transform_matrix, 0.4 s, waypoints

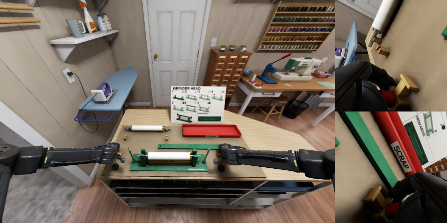R 493 -338 25, 0 -34 -94, 100 0 0, 27, tips 12 17 104, 20 57 105, 5 57 105, -9 36 47, -19 35 43. L 494 329 25, 0 34 -94, -100 0 0, 28, tips 12 -17 104, 20 -58 105, 5 -57 105, -8 -36 47, -18 -35 43. Base. Camera 139 1 669, 76 1 -65, 1 -100 0
right matrix: -0.001 1.000 0.003 0.493 0.939 0.002 -0.343 -0.338 -0.343 0.002 -0.939 0.025; gripper: 0.027; thumb: 0.012 0.017 0.104; index: 0.020 0.057 0.105; middle: 0.005 0.057 0.105; ring: -0.009 0.036 0.047; little: -0.019 0.035 0.043
left matrix: -0.004 -1.000 0.001 0.494 -0.940 0.004 0.342 0.329 -0.342 0.001 -0.940 0.025; gripper: 0.028; thumb: 0.012 -0.017 0.104; index: 0.020 -0.058 0.105; middle: 0.005 -0.057 0.105; ring: -0.008 -0.036 0.047; little: -0.018 -0.035 0.043
base: 0.000 0.000 0.000

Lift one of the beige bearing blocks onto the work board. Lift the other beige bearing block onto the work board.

right matrix: -0.004 1.000 0.003 0.493 0.940 0.005 -0.341 -0.338 -0.342 0.001 -0.940 0.028; gripper: 0.034; thumb: 0.012 0.014 0.105; index: 0.020 0.061 0.106; middle: 0.005 0.060 0.105; little: -0.018 0.035 0.043
left matrix: -0.006 -1.000 -0.004 0.494 -0.939 0.004 0.343 0.329 -0.343 0.006 -0.939 0.028; gripper: 0.034; thumb: 0.012 -0.014 0.104; index: 0.020 -0.062 0.106; middle: 0.005 -0.060 0.105; little: -0.018 -0.034 0.043
base: 0.001 -0.001 0.000
